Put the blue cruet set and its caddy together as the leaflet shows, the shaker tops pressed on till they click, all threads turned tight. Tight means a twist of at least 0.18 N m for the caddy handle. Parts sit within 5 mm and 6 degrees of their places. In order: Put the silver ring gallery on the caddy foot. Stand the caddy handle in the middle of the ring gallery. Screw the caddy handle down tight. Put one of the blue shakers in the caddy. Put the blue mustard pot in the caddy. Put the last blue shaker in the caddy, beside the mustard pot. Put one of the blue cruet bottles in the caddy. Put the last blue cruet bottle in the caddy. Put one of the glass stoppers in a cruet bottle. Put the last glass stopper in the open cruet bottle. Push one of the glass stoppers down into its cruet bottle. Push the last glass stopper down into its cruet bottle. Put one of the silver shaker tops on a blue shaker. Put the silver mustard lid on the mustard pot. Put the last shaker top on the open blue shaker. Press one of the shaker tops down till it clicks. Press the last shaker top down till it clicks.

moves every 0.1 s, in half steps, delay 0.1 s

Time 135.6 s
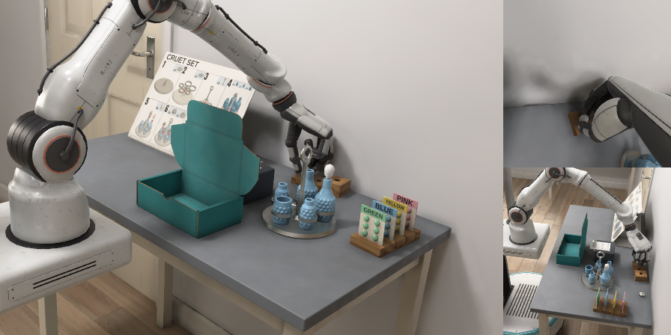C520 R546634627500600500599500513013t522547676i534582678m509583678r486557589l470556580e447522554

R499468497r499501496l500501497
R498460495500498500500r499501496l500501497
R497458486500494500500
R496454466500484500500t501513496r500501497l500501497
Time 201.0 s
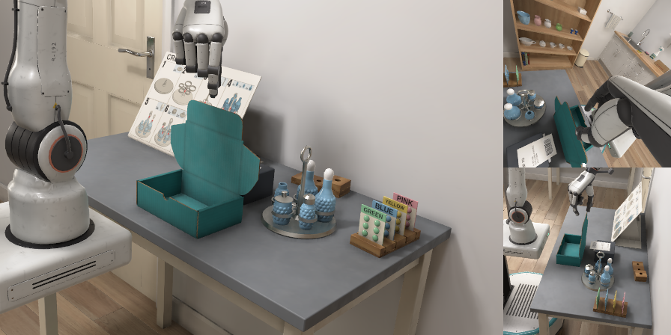C520 R480569572511599506495506400025t522533677i522599679m509561605r486557594l470556585e410503519

R405522540496516500500t500502500i500499500m500501500r500500501l500500501
R405534540493516502500t500507499i500493499m500500499r500500499l500500499
R410544538494516500500t499498501i499504501m500500501r500500501l500500501
R415554536494516500500i499503500
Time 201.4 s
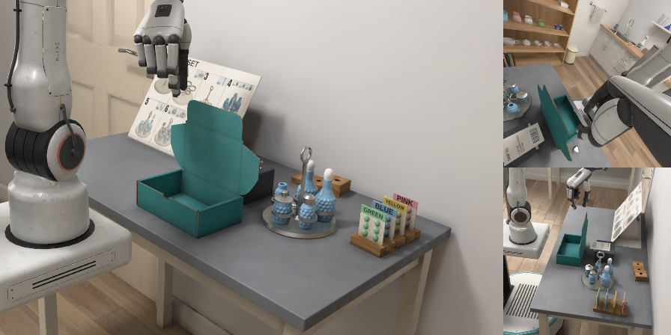C520 R460574580515599500483503401017t522538676i522593678m509562604r486557593l470556584e409503519

R426566531496516500500
R439580530498516499500
R455590521499512497500l501500500
R468598515501508498500
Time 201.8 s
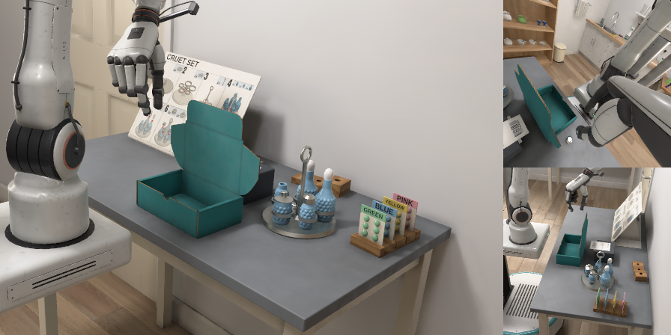C520 R445590587519598494472500404022t521536677i522597678m509562605r486557594l469555585e411503527

R479602511502506501500
R486602508502506501500
R492594503
R494586500
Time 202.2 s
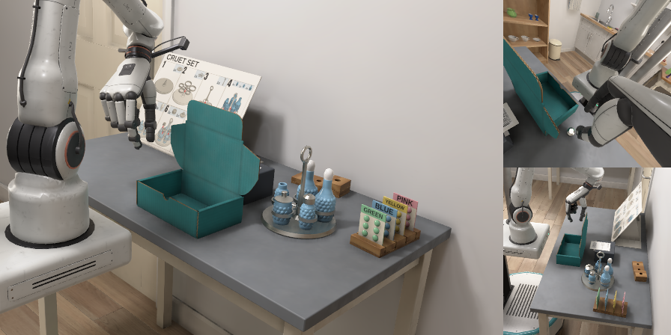C520 R441612589521597492467499406022t521536677i522597678m509562605r486557594l470555585e412505536

R496576499
R498566499
R500548500
R501534498
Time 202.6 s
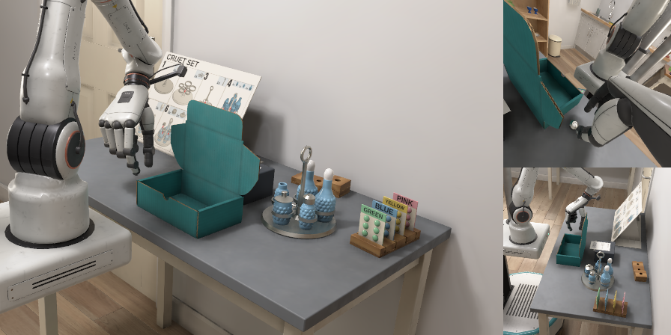C520 R440628590520598492467499406022t521536677i522597678m509562605r486557594l470555585e414507544

R501516498
hold
hold
hold
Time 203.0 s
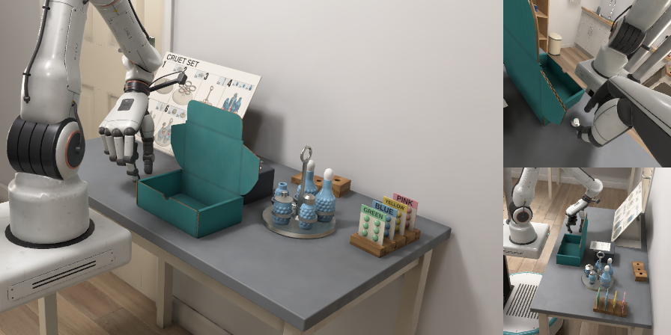C520 R440631590520598493467500406022t521536677i522597678m509562605r486557594l470555585e414508546

hold
hold
R501500496
R503500497
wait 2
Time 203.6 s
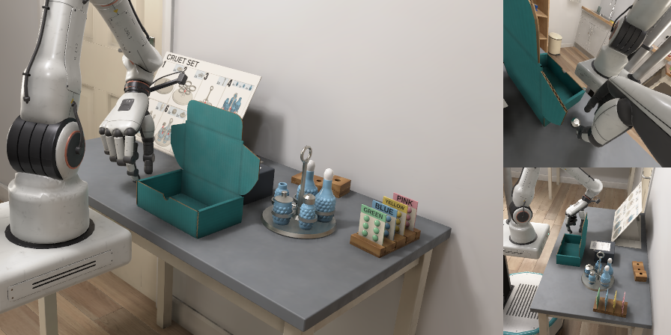C520 R440631590519598493467500406022t521536677i522597678m509562605r486557594l470555585e415508546

hold
R508512497
R514524497
R515532495500502500500
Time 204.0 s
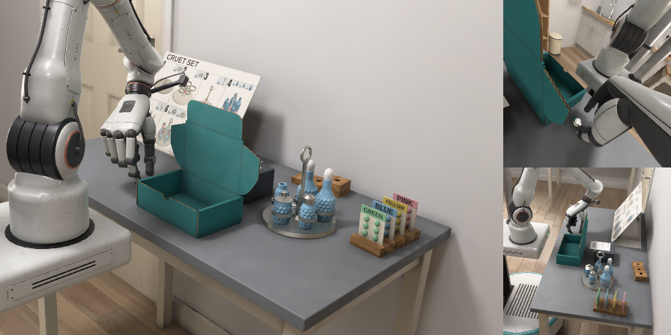C520 R442633590520598493467500406022t521536677i522597678m509562605r486557594l470555585e415508547

R511532498
R505526498
R501518498
R501510498
